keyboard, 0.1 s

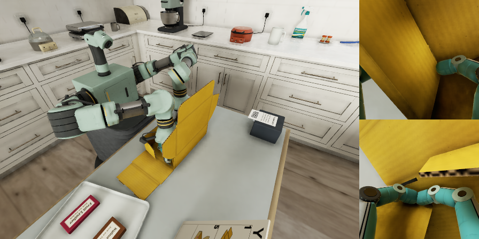R -39 541 397, 9 95 -28, 14 27 95, 0, tips 0 -9 130, 3 1 130, -10 3 132. L 11 531 620, 7 100 -5, -59 0 -81, 50, tips 0 34 134, 29 -16 134, -28 -16 134. Base. Camera 555, 0 64 76, 100 1 0

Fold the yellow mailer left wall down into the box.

R> d2 r15 w1 e1 z8 L> x1
